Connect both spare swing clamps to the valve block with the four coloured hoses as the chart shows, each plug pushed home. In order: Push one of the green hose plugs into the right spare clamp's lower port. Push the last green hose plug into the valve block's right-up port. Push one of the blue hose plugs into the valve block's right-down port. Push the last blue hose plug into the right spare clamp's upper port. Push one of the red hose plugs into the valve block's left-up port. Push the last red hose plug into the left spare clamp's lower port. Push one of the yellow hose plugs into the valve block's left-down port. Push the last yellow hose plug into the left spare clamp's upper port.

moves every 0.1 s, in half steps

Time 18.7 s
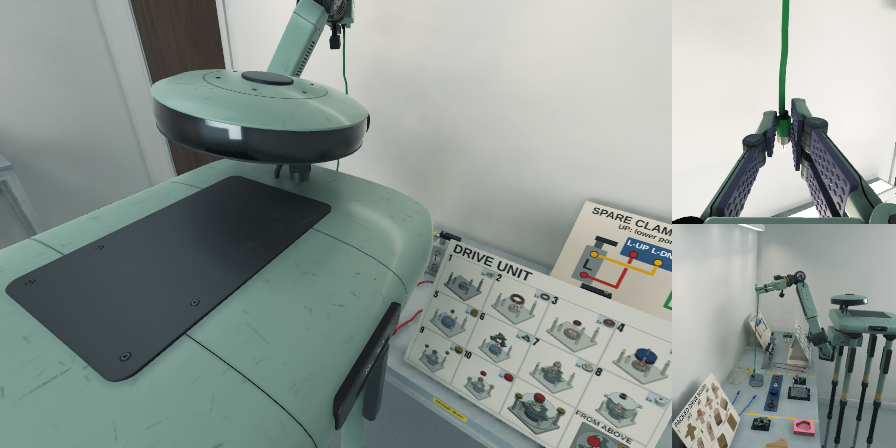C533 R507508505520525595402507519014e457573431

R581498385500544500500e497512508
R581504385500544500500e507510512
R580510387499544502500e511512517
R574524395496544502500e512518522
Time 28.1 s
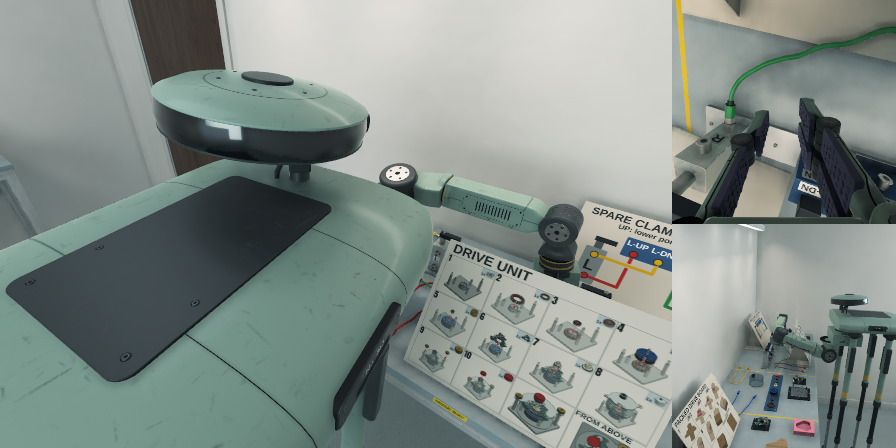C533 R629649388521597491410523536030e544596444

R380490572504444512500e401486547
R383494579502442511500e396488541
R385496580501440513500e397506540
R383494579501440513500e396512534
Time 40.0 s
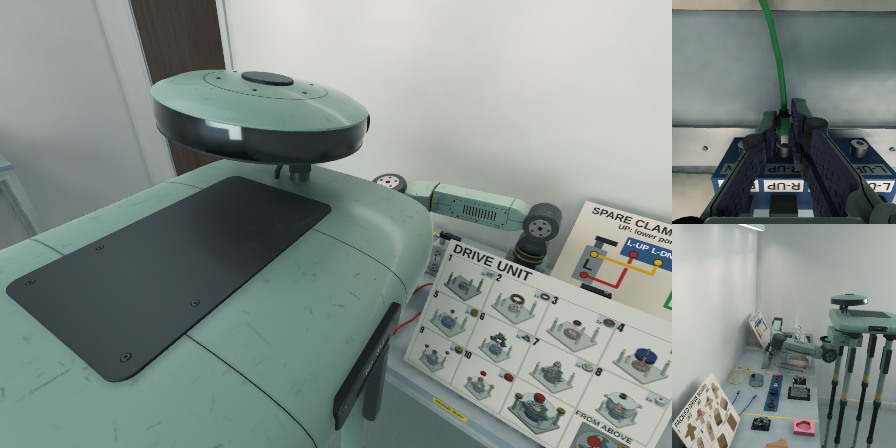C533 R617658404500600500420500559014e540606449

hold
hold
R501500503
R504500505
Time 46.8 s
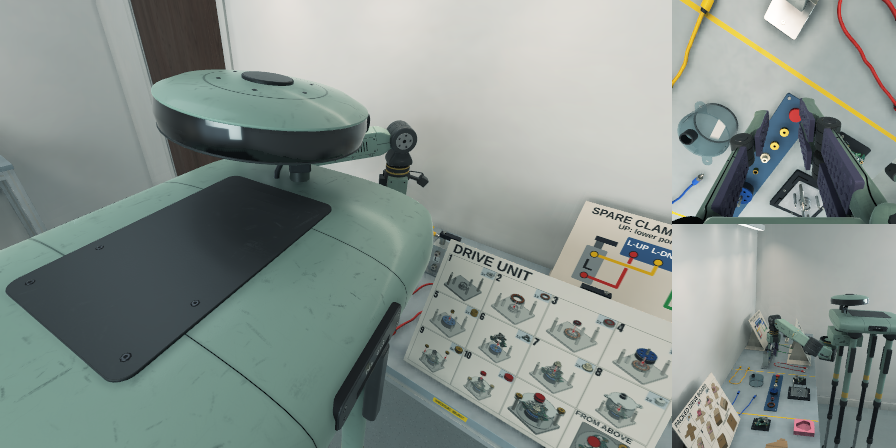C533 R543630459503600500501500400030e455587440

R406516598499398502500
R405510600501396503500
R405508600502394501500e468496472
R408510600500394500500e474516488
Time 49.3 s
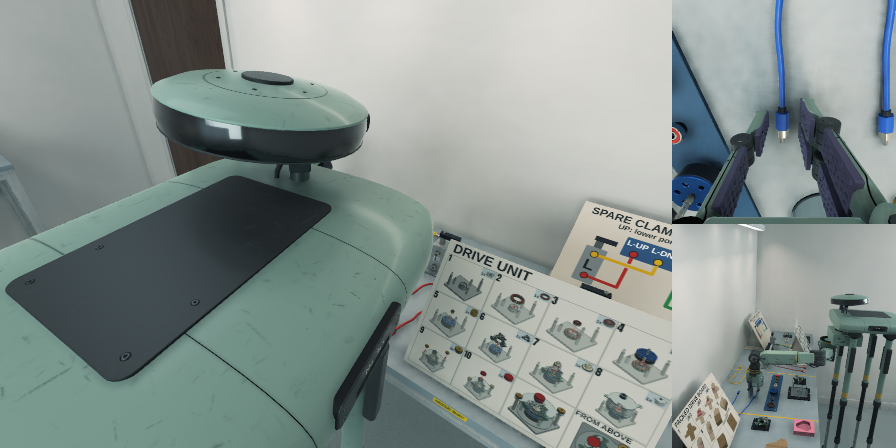C533 R490664518499600500577501564030e446600439

R499512502
hold
hold
R498500499500502500477
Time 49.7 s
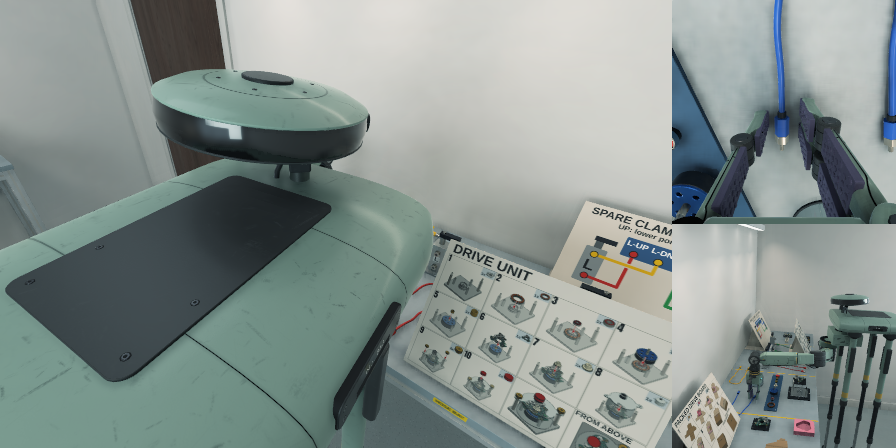C533 R490666518500600500577500563030e446601439

hold
hold
hold
hold
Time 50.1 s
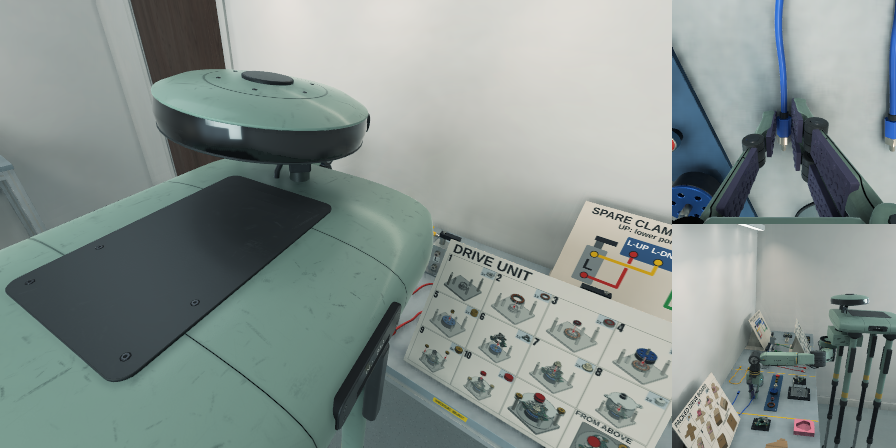C533 R490666518500600500578500563014e446601439

hold
hold
hold
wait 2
R502478501498508499500
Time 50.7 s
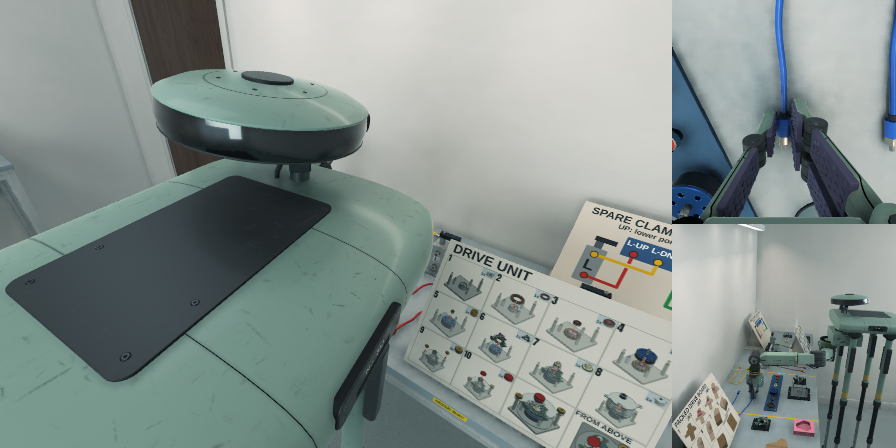C533 R490666518500600500578500563014e446601439

R499460504496518499500
R500454507494530501500
R498462511494540501500
R499464512493546503500
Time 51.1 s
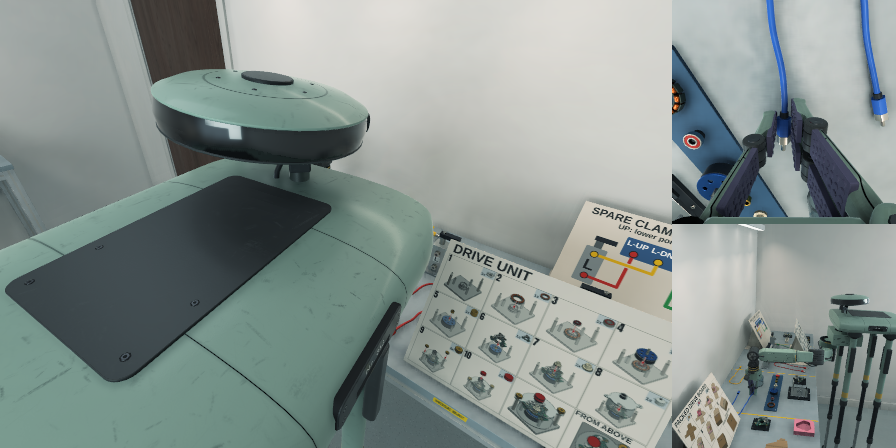C533 R490658519499600497589502546014e449599441

R497464512493548503500
R498452513494554506500
R496440514494560506500
R496430517493570507500
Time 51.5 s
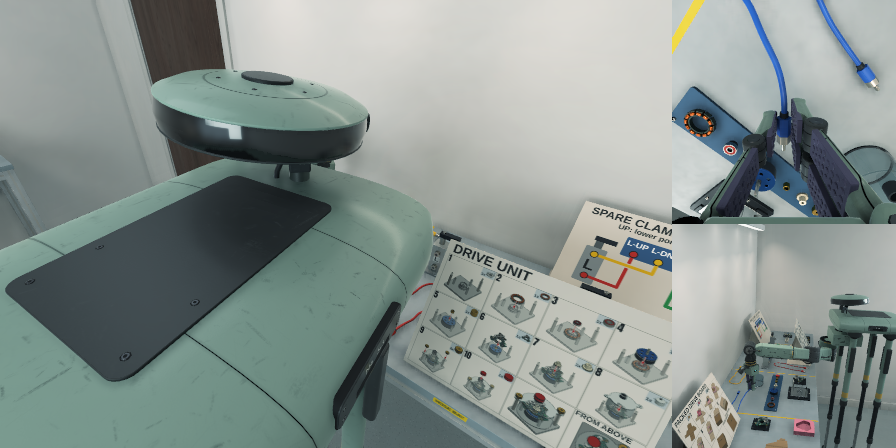C533 R489648522495600493599506510014e455596444

R494426520492580509500
R497426522491588513500
R496426524495592516500
R496424524495594516500
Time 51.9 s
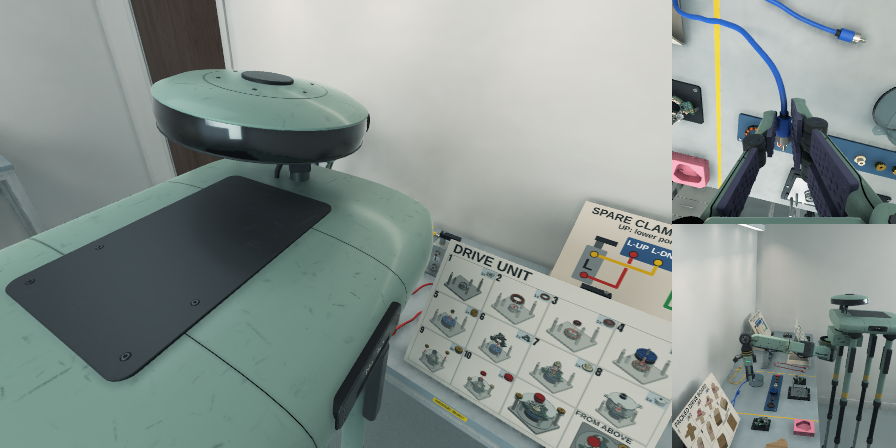C533 R488633526483598494587512452014e466591448

R497422522496592517500
R500420522496590517500
R500414522498590518500
R503406521498590521500
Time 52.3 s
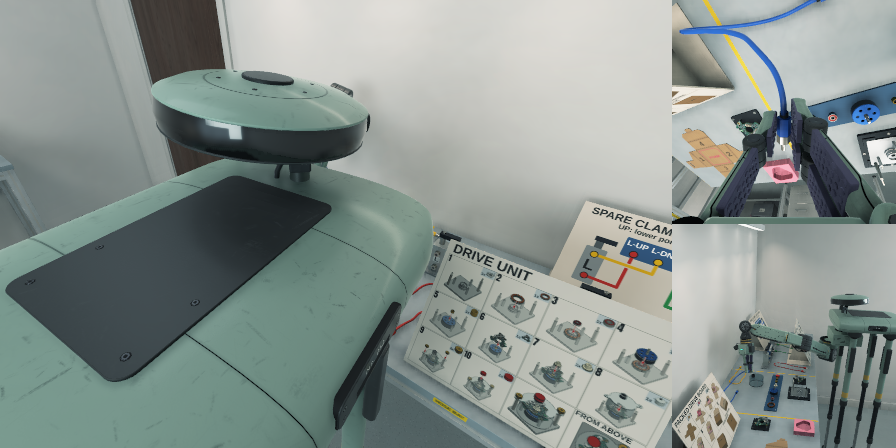C533 R488616531472596506539517410014e473583447

R504400519502586523500
R508394517502580526500
R510388514504576527500e514466483
R512382511506570530500e511478488
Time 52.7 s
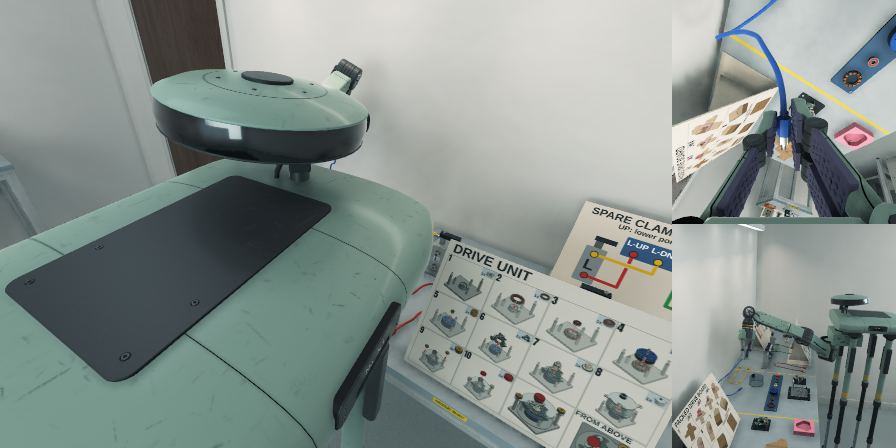C533 R489595534465590526480520404014e477575443

R512382511509564530500e506488492
R515374510512564532500e506488492
R516374508517560533500e500490493
R520368506521558533500e500492493
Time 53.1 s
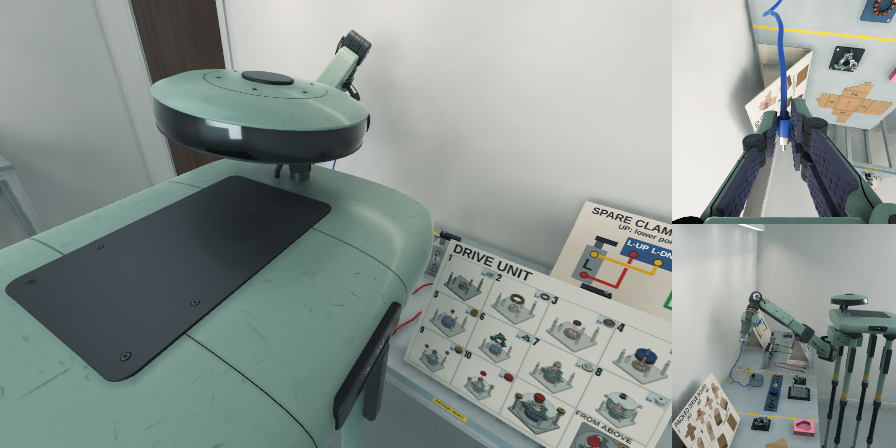C533 R492569536463579549437517424014e478572441

R524364504525554531500e502492494
R526364498529552529500e497494493
R530364491532550528500e491494492
R533374476532550524500e476496489
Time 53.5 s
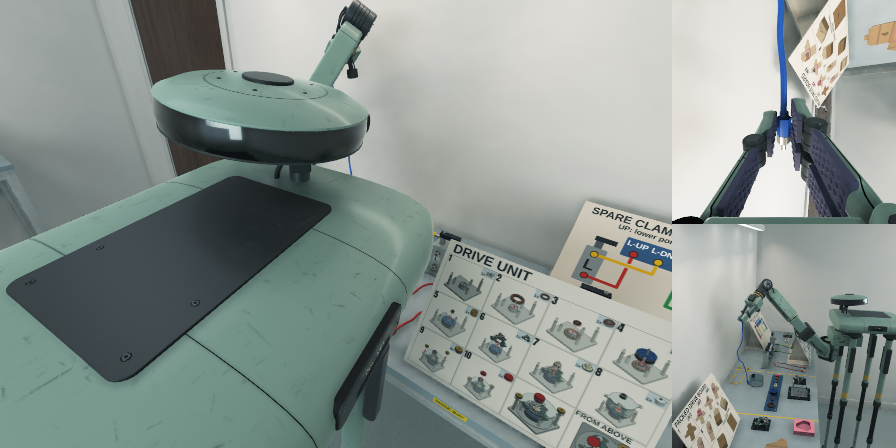C533 R497542536471561574411512456014e479570440

R540386462530550520500e464496486
R543404449529548514500e455500485
R544418441525546509500e457502486
R546430434522546507500e463504487
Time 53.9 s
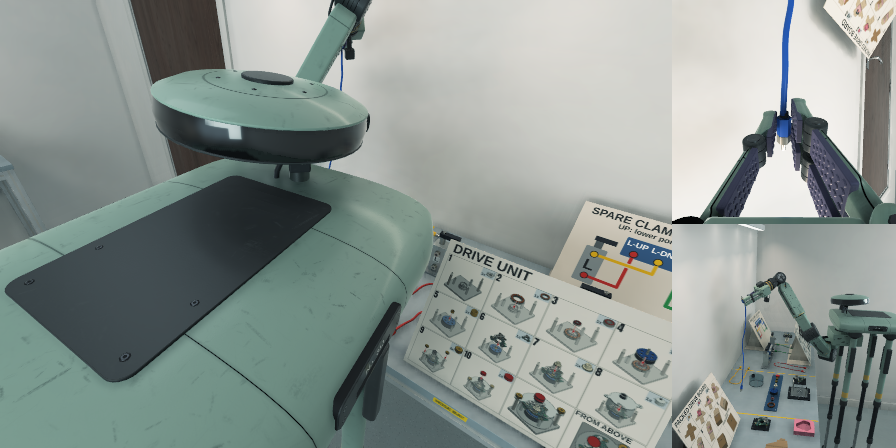C533 R506521526493542591401506490014e471569437

R549432427520548506500e471504490
R552442417518548502500e474508495
R557452406514548500500e479510498
R562466392510548499500e483510501
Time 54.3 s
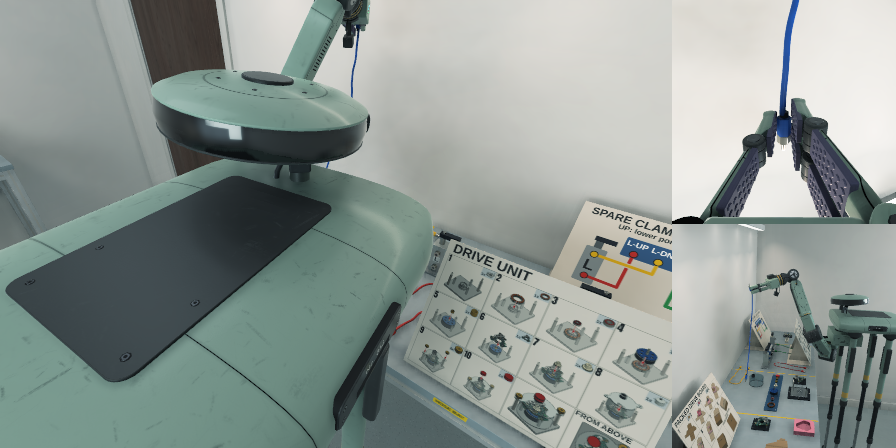C533 R517509509523530593403501524014e466571435

R563480383506546502500e491510503
R562496378502546501500e494512508
R562510378497546501500e501514513
R555528388493544503500e505520518
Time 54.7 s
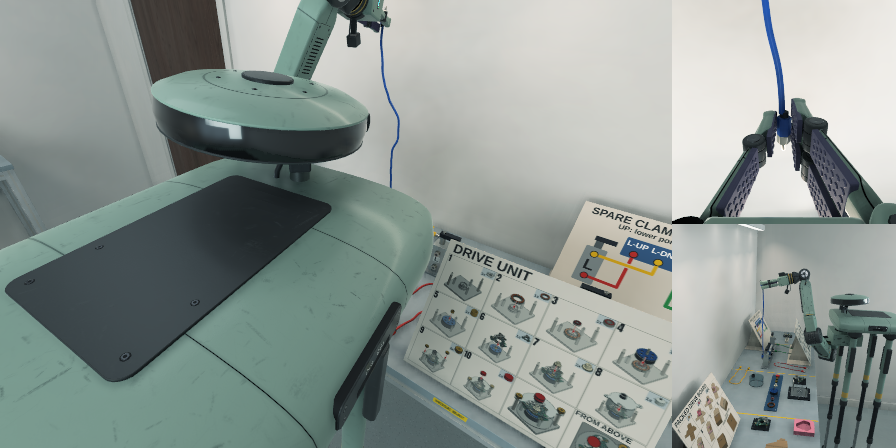C533 R530506485551527582415499553014e464573436

R550542399491542506500e509526523
R544552416490540508500
R537554426490538508500
R533560433487538508500
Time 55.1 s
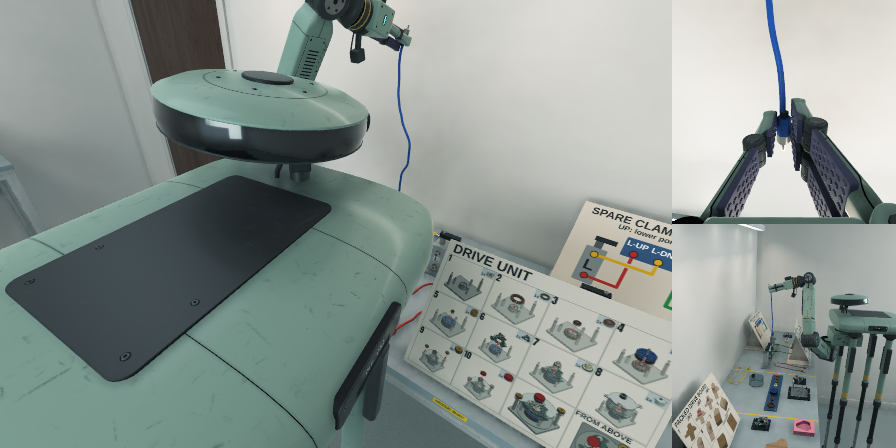C533 R539516466570533563433499575014e466579441

R529560438489536509500e493530514
R528556447490532508500e491526511
R521542457493524507500
R512526474494516506500
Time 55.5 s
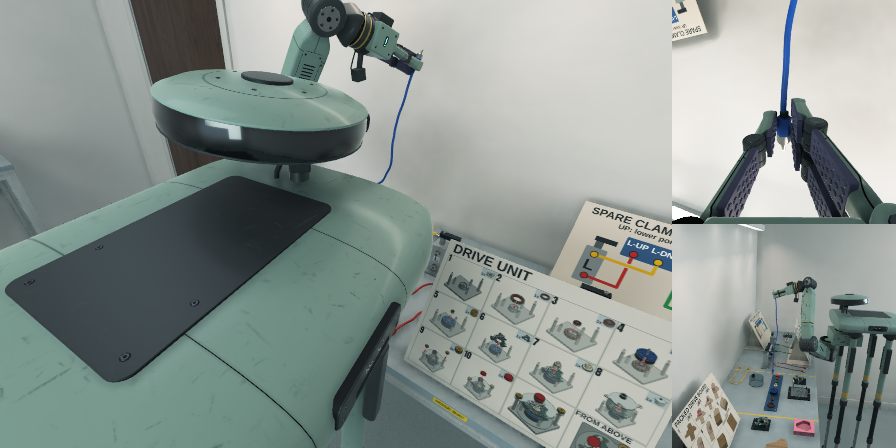C533 R545526455580540545451500587014e465585444

hold
R501502498
hold
hold
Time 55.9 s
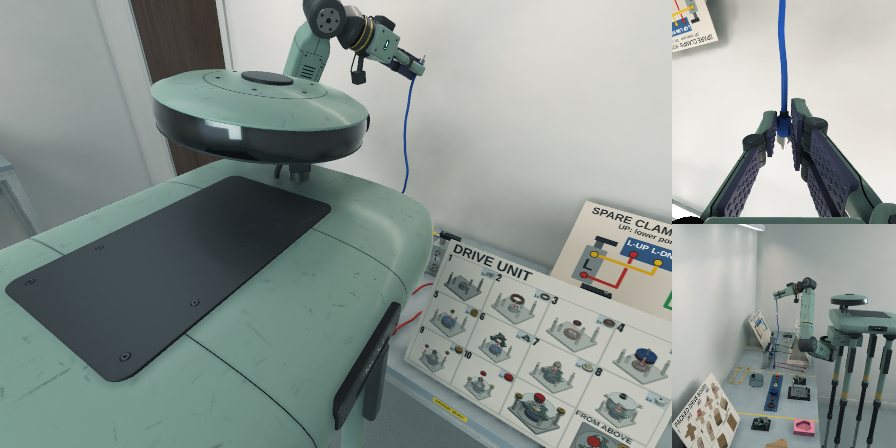C533 R545527454581542542453501588014e465585444

R503520495498506503500
R505542489496514507500
R504554493494516508500
R504556493493514510500
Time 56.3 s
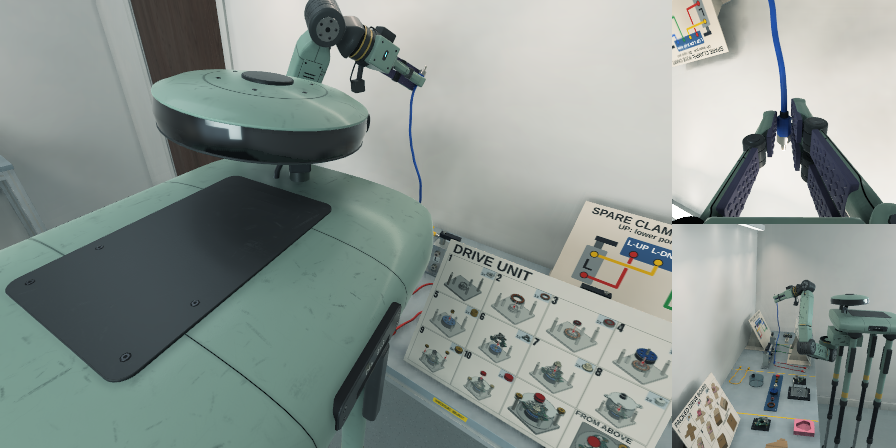C533 R546534452582545535460501592014e466590447

R512556479491512513500e489516502
R525560459488512518500e486502496
R537574441486512524500
R546590427485514531500
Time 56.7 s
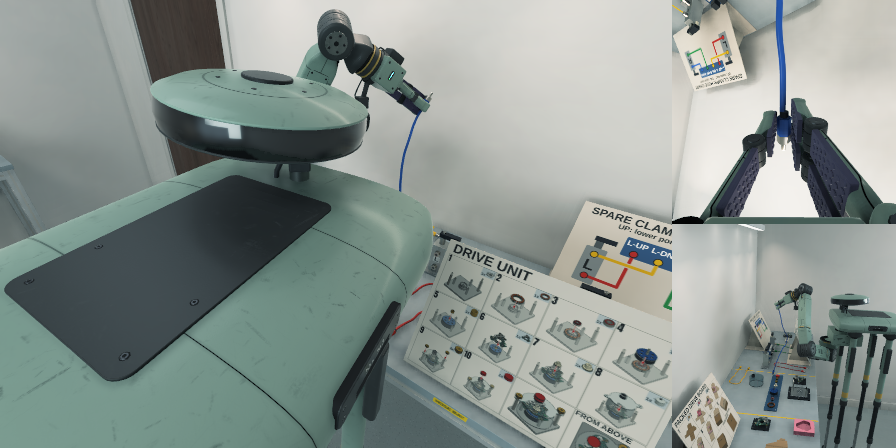C533 R551547445578557525467504594014e464592447

R549600422482518534500
R549600419482518534500
R551602419484518535500
R554600426485514533500
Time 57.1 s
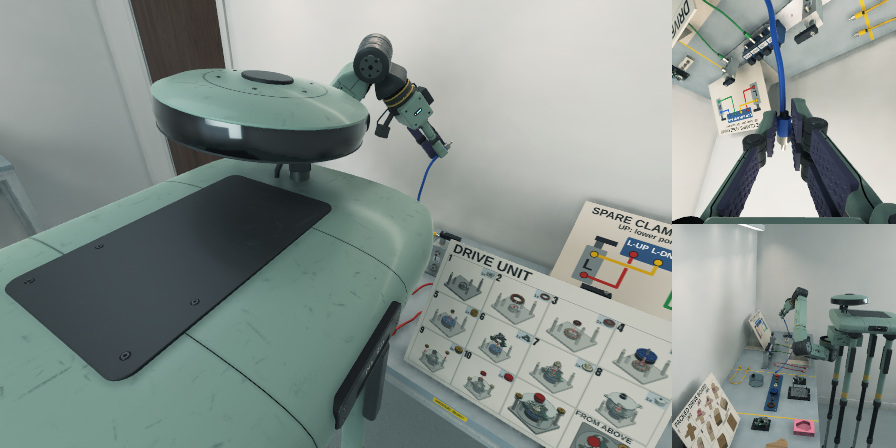C533 R562568429564576509477509597014e472592450

R557600432485512533500
R559598440485508533500
R564598447488504533500
R567594453487500530500
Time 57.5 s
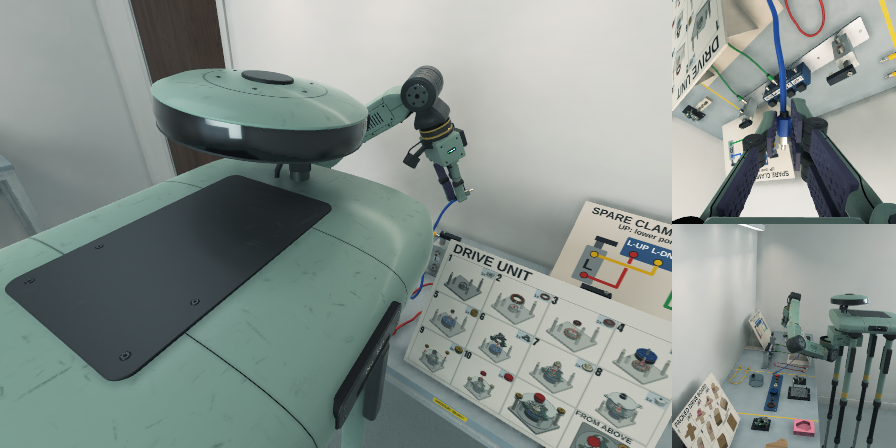C533 R574588417544589497480514597014e485590453

R571596458487496530500
R574594465487494527500e588506505
R574594468488492526500e592512503
R575592470486492524500
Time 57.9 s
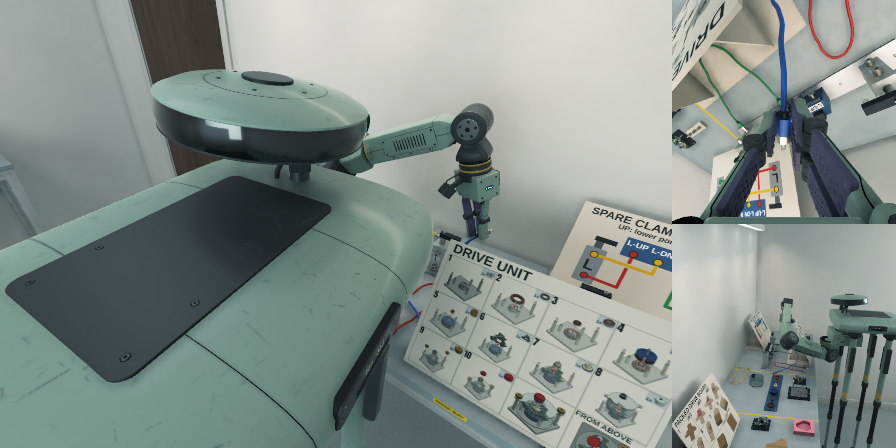C533 R589608409525596489473518595014e503590454

R575592470486492524500
R575590470486492524500
R572590471488488521500
R569590471492482519500
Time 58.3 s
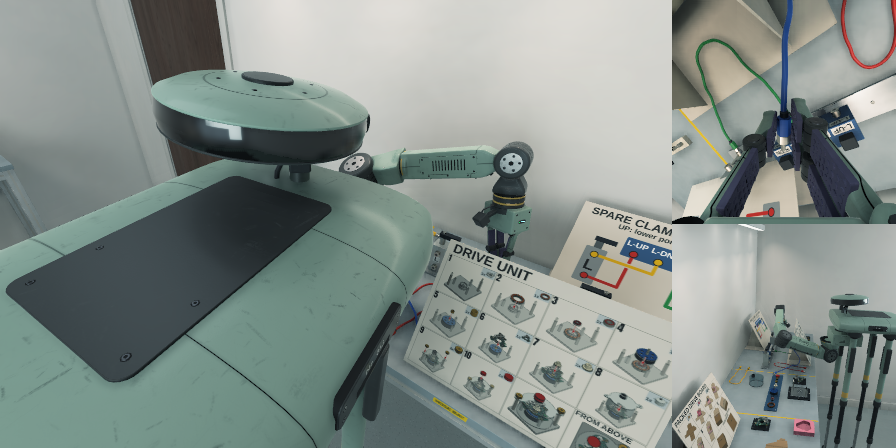C533 R604627403508598480464521591014e522594453

R562586472500472514500
R554580473508462510500
R547578473517452507500
R541574474521448504500
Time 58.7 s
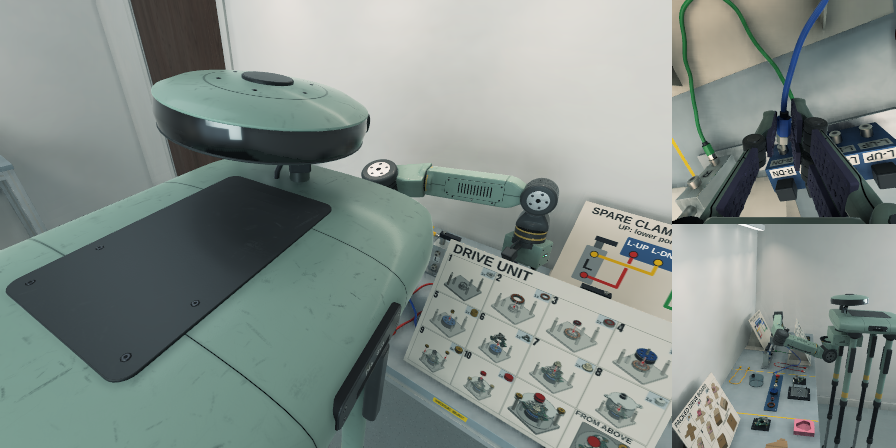C533 R615645397503599486441513579014e535596449

R535568475523448505500e556488465
R532560478520452506500e560496463
R520538487514470504500
R508514496504488501500
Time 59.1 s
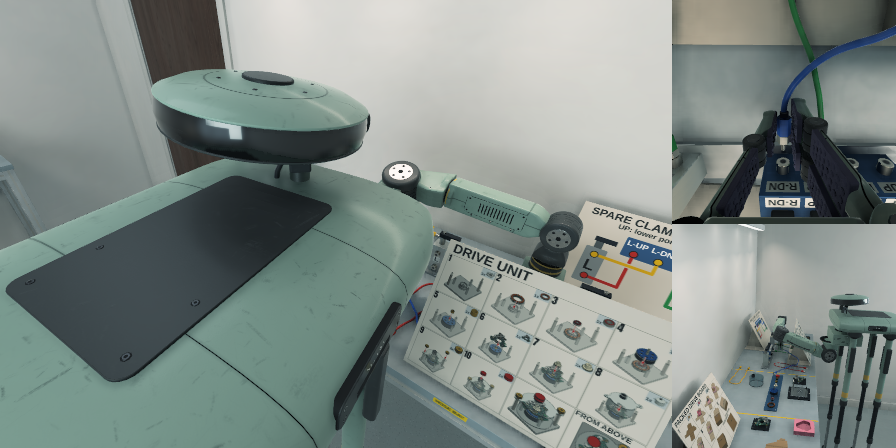C533 R621657392500600500419500559014e546594442

hold
hold
hold
hold
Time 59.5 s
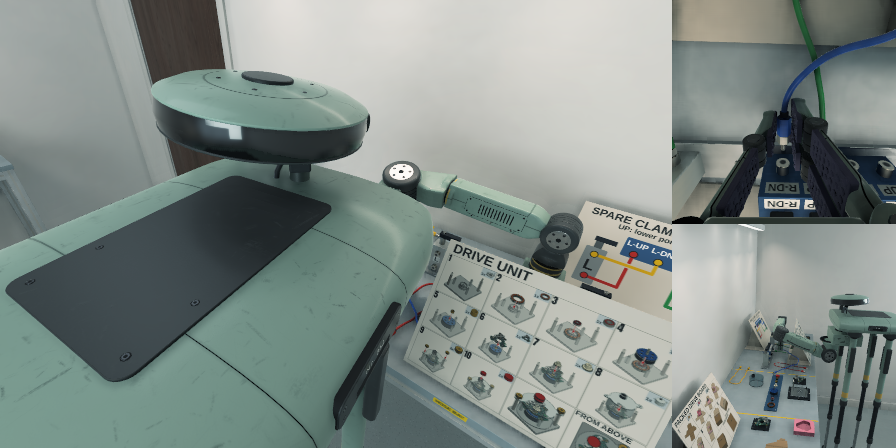C533 R621657393500600500418500558014e545594442

hold
hold
hold
hold
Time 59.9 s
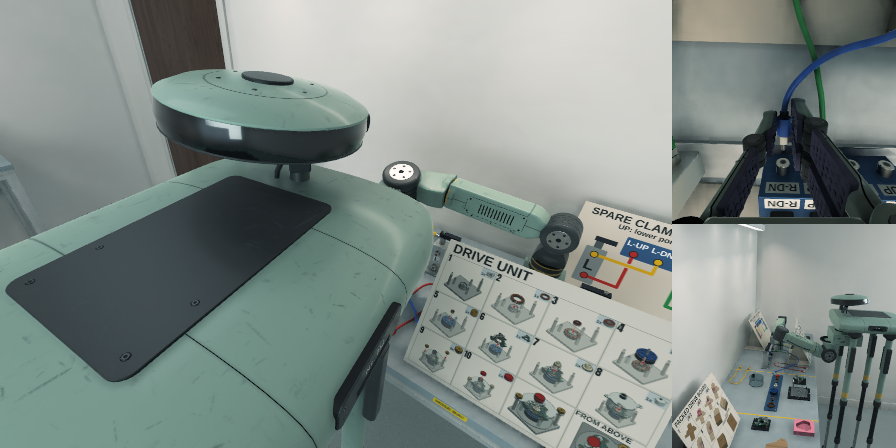C533 R621657393500600500418500558014e545594442

hold
hold
hold
hold
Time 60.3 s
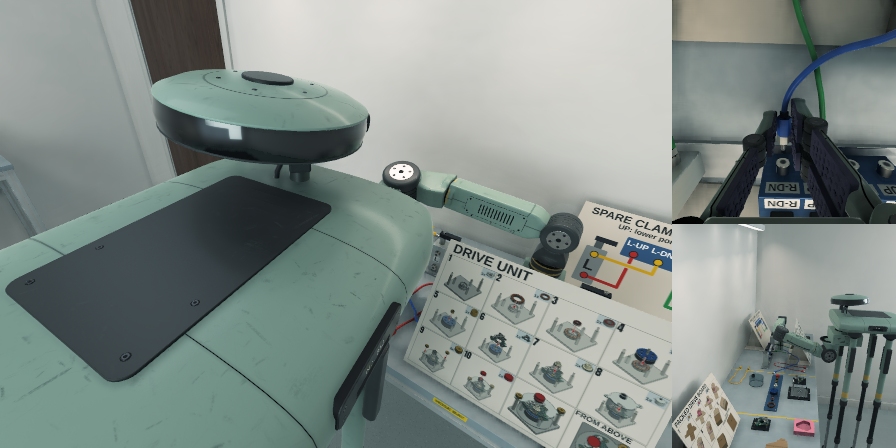C533 R621657393500600500418500558014e545594442

hold
hold
R506502506
R509504511
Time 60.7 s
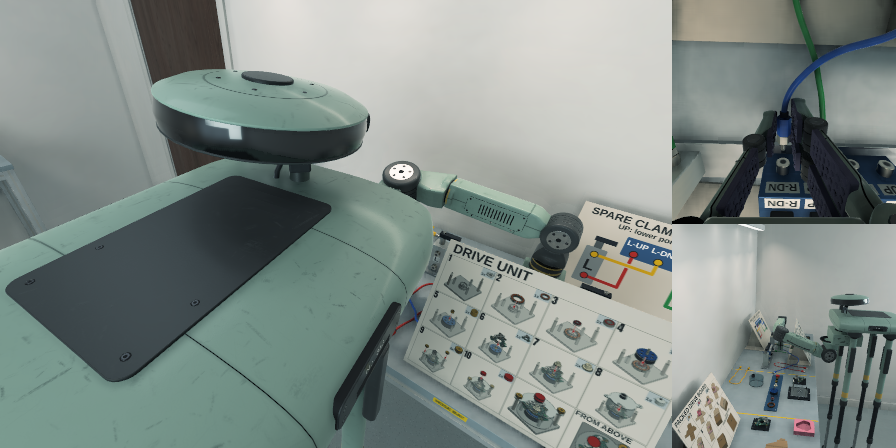C533 R622657393500600500418501558014e545594442

R512504515
R512504515
R508502513502498501500
R508500510
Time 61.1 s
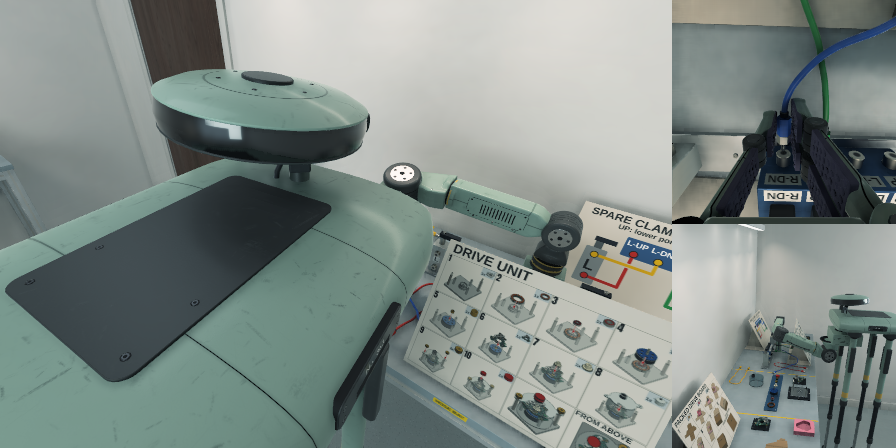C533 R624658396500600500418500557014e546595442

R506500509
R508500510
R509500511
R510500514
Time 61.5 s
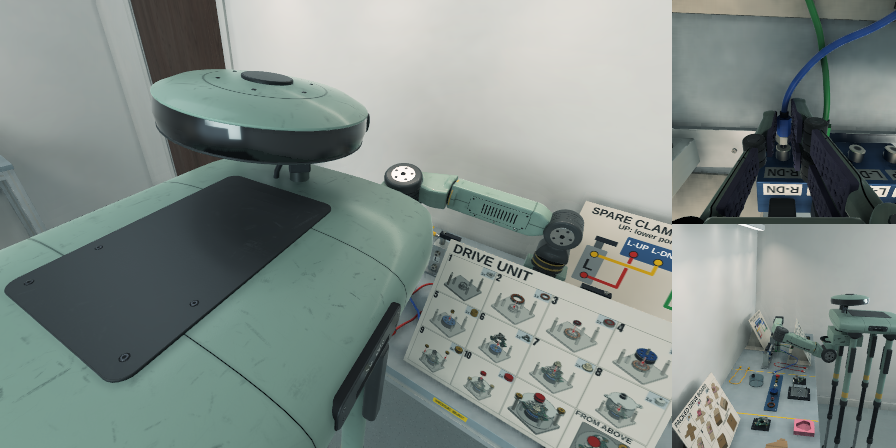C533 R625657398499600500418500557014e547596442

R510500514
R512502515
R512502515
R509502511
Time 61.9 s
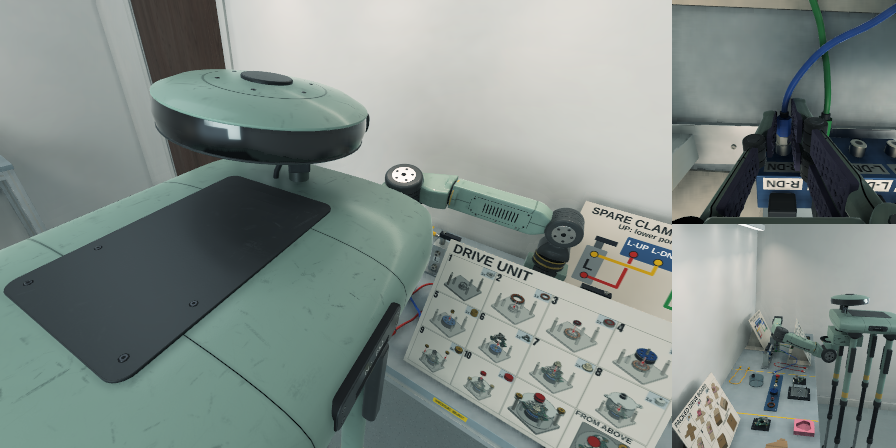C533 R626657399499600499418499557014e547596442

R507502507
R504502505
R502502501
R500500500
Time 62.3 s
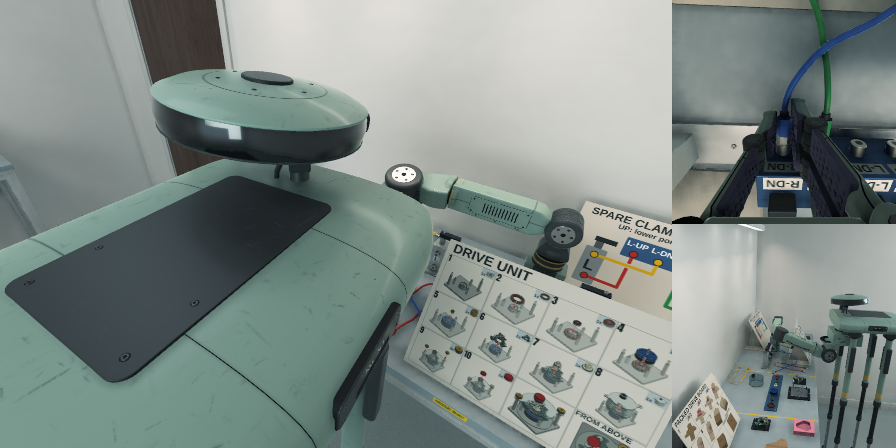C533 R626657399499600500418500557014e547596442

R500500500
hold
hold
R500500500500500500516
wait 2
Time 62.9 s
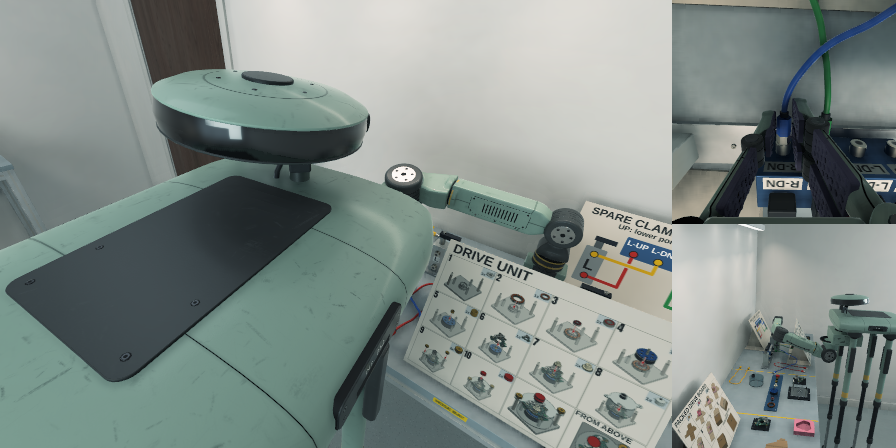C533 R626657399500600500418500557019e547596442

hold
hold
hold
R497488498
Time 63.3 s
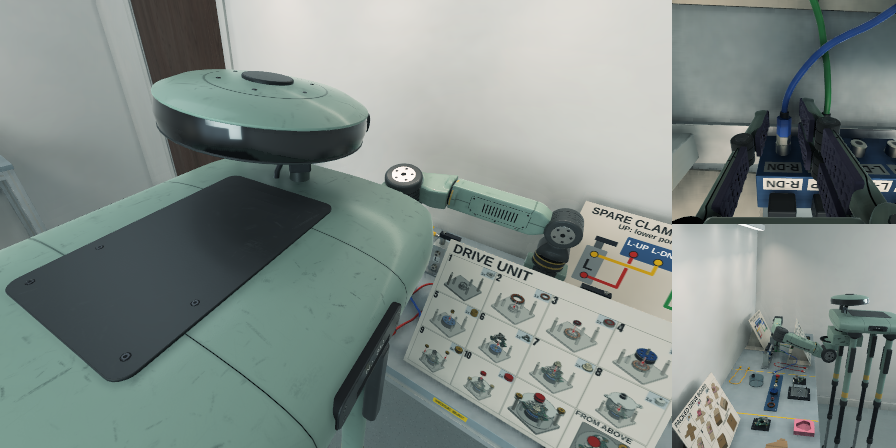C533 R626657399500600500418500557030e547596442

R492468494
R471452500498496499500
R440446515497490501500e450496529
R412452535496482502500e422504545
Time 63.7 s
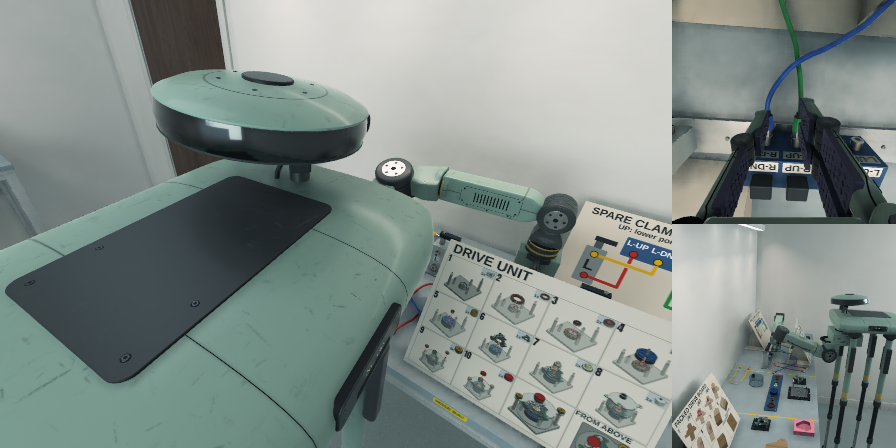C533 R617648400500600499415501553030e541593444

R399462551496474502500
R393476564499468502500
R392486572501464503500
R392496580501462503500
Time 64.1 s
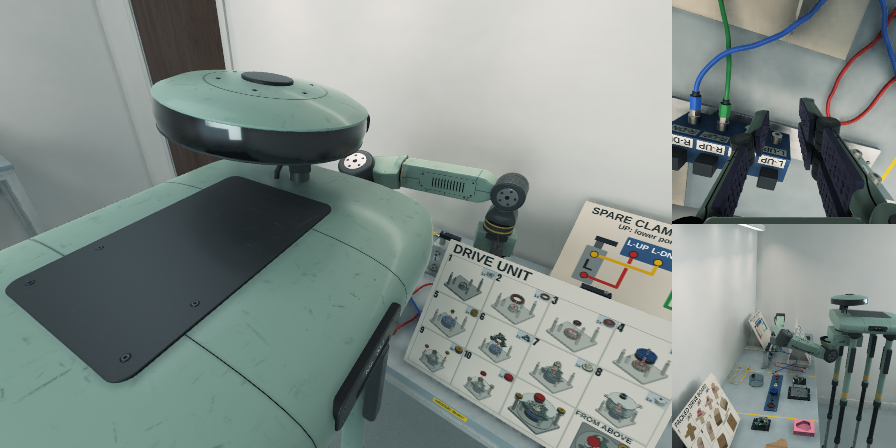C533 R596643413500600498406501533030e518592453

R395502579501460503500
R390506576503456502500
R389504570503456502500
R387504569502458504500
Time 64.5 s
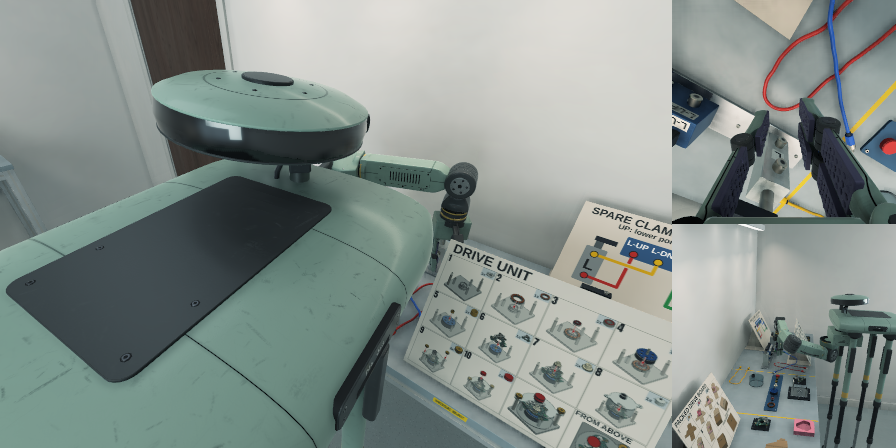C533 R573644427500600500400500504030e491592454

R389508570501458503500
R399514572499460502500
R410522577499462502500
R430526573500466500500
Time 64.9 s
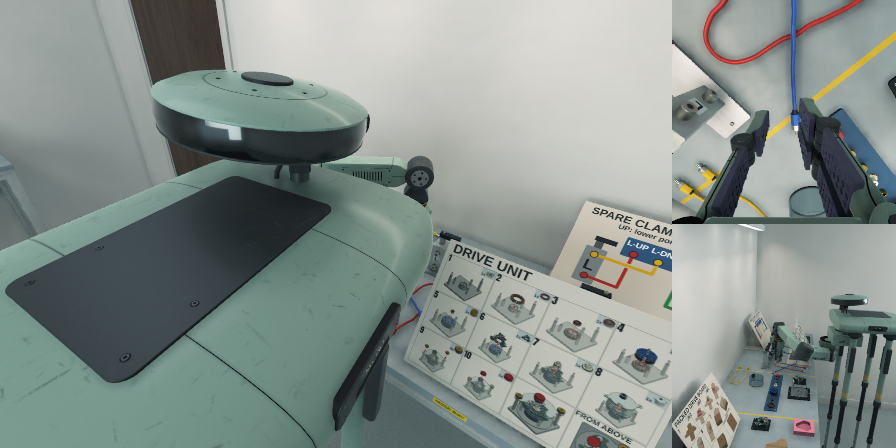C533 R553647442500600499403500476030e466596450

R452526562502474501500e446512481
R472520542502484501500e472506488
R488510521e489500495
R498502506500498500500
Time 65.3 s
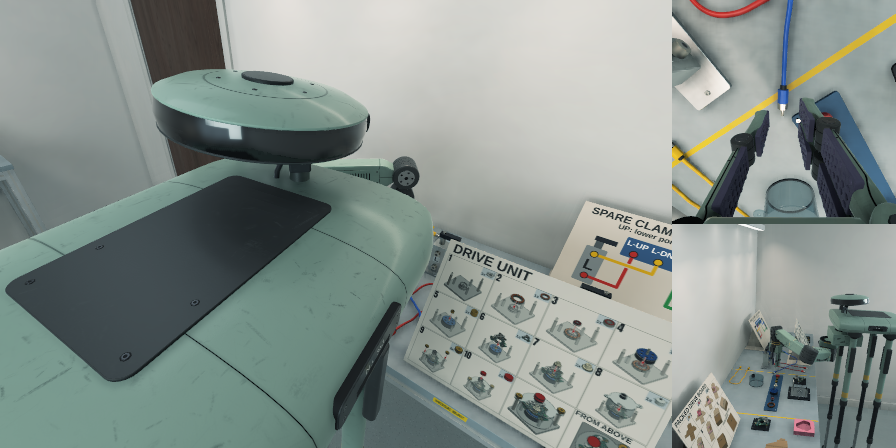C533 R548650449500600500406500467030e458598447

hold
R500500500
R502510497500502500503
R503526492
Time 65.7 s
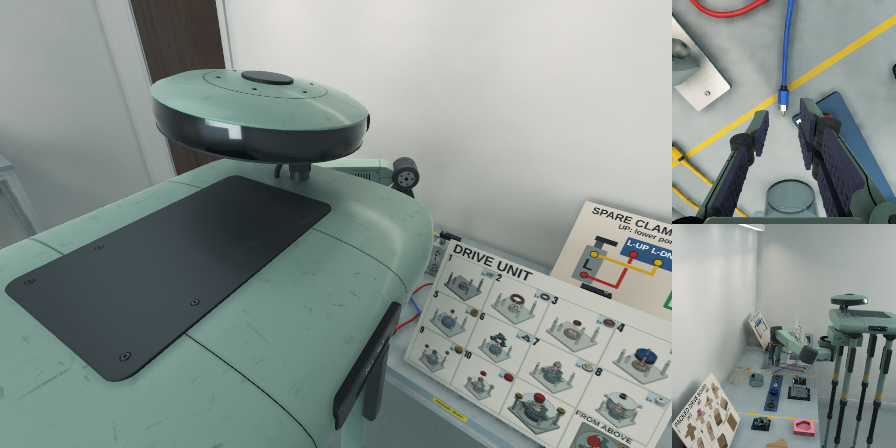C533 R548651449500600500406500467032e458599447

R505542489500504500495
R506556487500504500500
R506558487500504500500
R504550491500504500500
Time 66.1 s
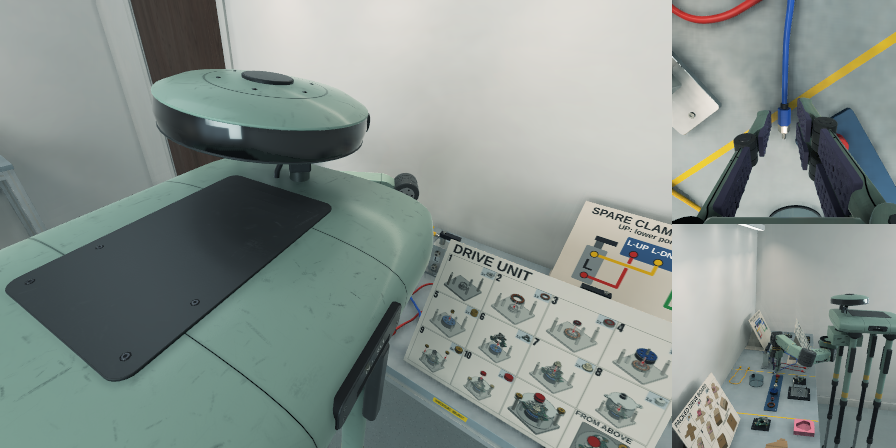C533 R549662447500600500405500470026e459603449

R502534497
R500518500
hold
hold
R500500500500500500481
